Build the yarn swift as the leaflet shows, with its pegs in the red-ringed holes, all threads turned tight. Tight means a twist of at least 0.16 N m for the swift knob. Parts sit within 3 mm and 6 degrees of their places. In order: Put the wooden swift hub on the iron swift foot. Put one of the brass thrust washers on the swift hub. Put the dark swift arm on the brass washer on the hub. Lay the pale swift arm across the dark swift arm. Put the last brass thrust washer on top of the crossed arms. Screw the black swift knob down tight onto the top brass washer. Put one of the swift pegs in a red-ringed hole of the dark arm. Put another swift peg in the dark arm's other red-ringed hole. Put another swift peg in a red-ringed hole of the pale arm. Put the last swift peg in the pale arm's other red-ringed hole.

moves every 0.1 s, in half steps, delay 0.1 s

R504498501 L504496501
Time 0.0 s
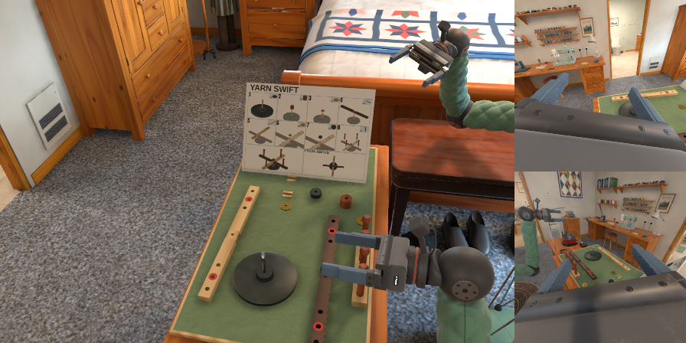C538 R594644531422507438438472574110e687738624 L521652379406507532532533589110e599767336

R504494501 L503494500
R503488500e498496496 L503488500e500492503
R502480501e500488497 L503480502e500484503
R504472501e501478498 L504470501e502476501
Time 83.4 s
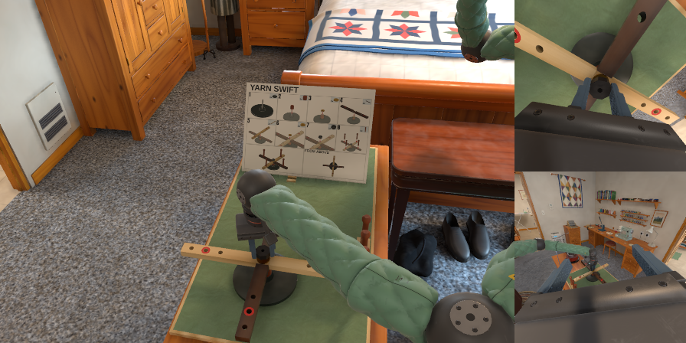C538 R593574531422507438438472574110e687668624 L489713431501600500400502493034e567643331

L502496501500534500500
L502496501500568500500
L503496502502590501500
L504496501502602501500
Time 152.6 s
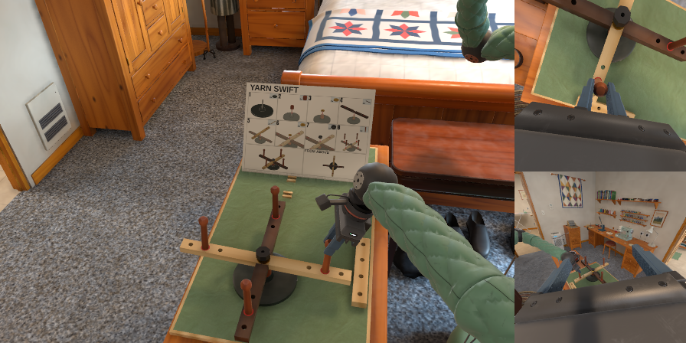C538 R593574531422507438438472574110e687668624 L527698422461592504509500600023e589624302

L496482502497500490514
L498486503
hold
hold
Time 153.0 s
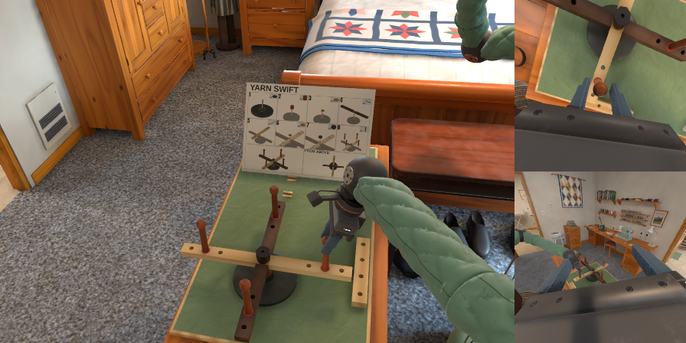C538 R593574531422507438438472574110e687668624 L525696422466594503509500600037e587625303

hold
hold
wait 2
L504480501
L508460499
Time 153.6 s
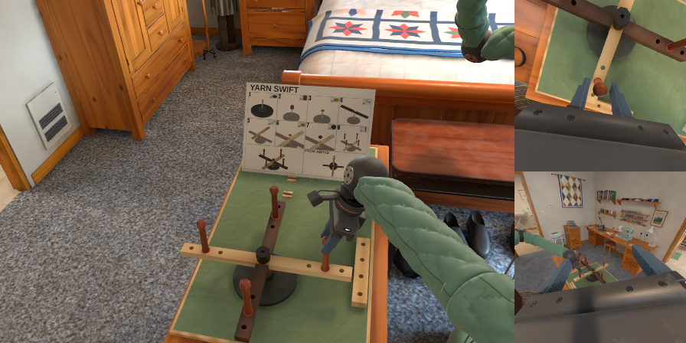C538 R593574531422507438438472574110e687668624 L525696422466594503509500600037e587625303

L524440498
L546430495
L568428493
L577436491
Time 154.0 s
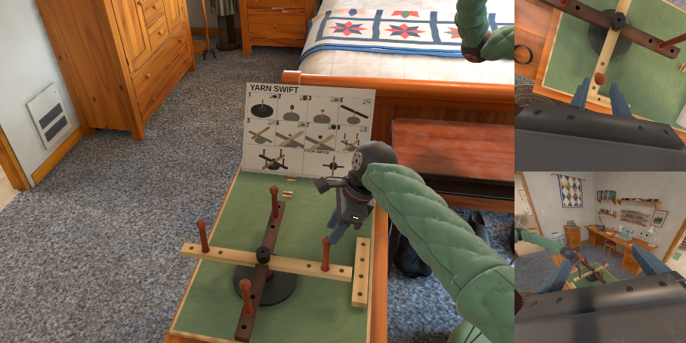C538 R593574531422507438438472574110e687668624 L530685422466594503509500600037e590620301

L574448491
L562464494
L541486499
L521498498
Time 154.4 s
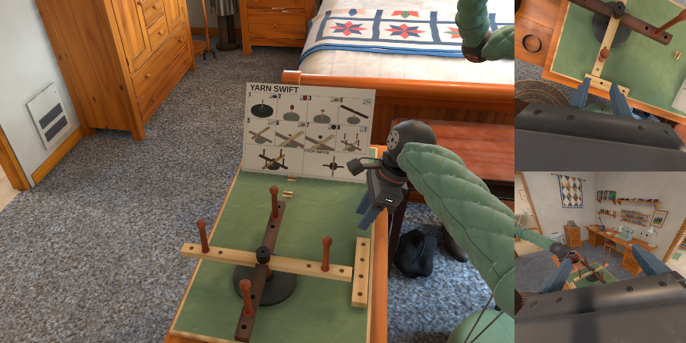C538 R594573531422507438438472574110e687668624 L545674420465594503509500600037e595614296

L508502499
hold
hold
L504496501
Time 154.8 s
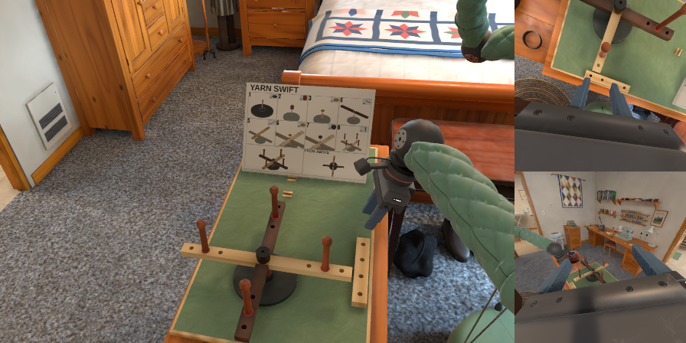C538 R593574531422507438438472574110e687668624 L548674420466594503509500600037e596614296

hold
hold
hold
hold
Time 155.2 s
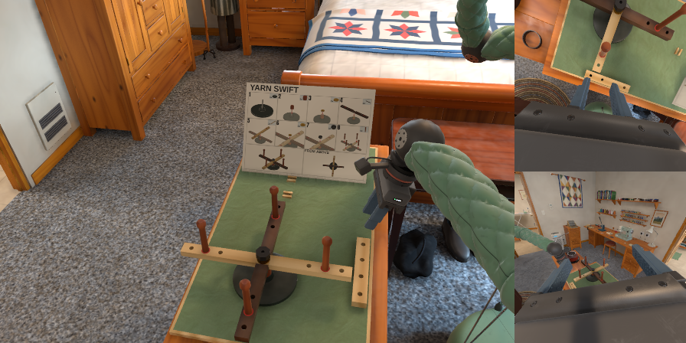C538 R594574531422507438438472574110e687668624 L548674420466594503509500600037e596614296

hold
hold
hold
hold
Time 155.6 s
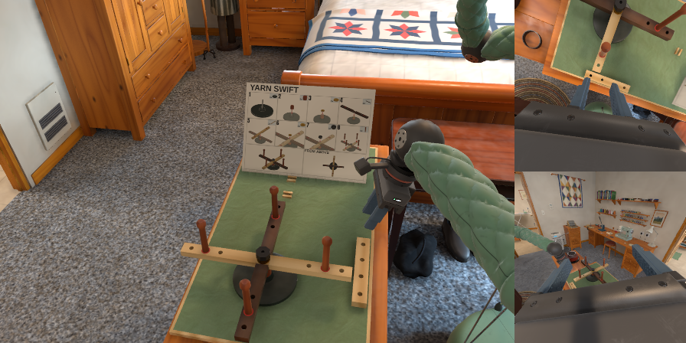C538 R593574531422507438438472574110e687668624 L548674420466594503509500600037e596614296

hold
hold
hold
hold
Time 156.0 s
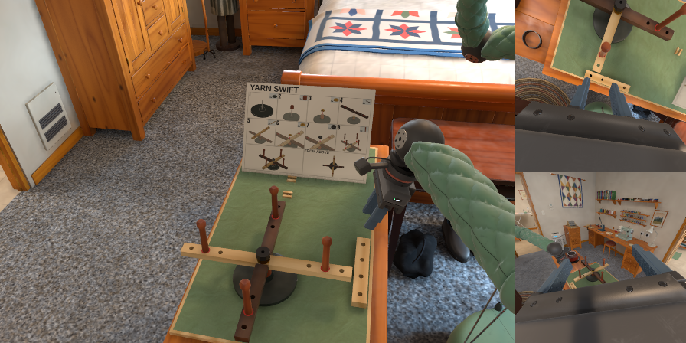C538 R593574531422507438438472574110e687668624 L548674420466594503509500600037e596614296

done
